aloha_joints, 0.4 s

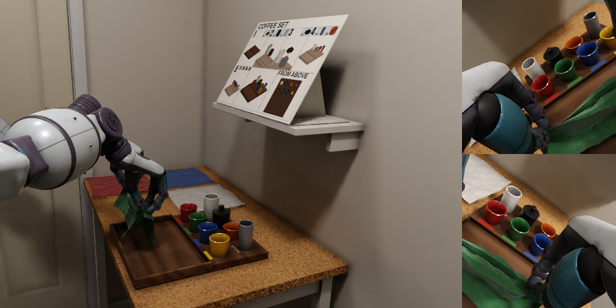R joints 28 71 -29 129 38 -67 54, 548 -346 163, 0 0 -100, 100 -4 0, 0, tips 21 53 151, 31 63 154, 6 64 153. L joints 50 9 -56 114 8 -100 49, 567 -154 163, 0 0 -100, -98 20 0, 0, tips 23 -52 151, 31 -69 155, 6 -65 152. Torso joints 537. Base. Camera 190 -1264 570, 55 80 -26, 83 -56 4
[0.864, 0.157, -0.981, 1.997, 0.142, -1.751, 0.862, 0.00, 0.023, -0.052, 0.151, 0.031, -0.069, 0.155, 0.006, -0.065, 0.152, 0.483, 1.241, -0.503, 2.258, 0.658, -1.175, 0.942, 0.00, 0.021, 0.053, 0.151, 0.031, 0.063, 0.154, 0.006, 0.064, 0.153, 0.537, 0.000, 0.000, 0.000]

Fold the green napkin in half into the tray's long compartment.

[0.843, 0.101, -1.040, 1.986, 0.084, -1.771, 0.902, 0.00, 0.024, -0.074, 0.141, 0.029, -0.050, 0.147, 0.006, -0.062, 0.150, 0.346, 1.403, -0.468, 2.274, 0.662, -1.010, 1.018, 0.00, 0.025, 0.073, 0.142, 0.029, 0.047, 0.146, 0.006, 0.057, 0.150, 0.538, 0.000, 0.000, 0.000]
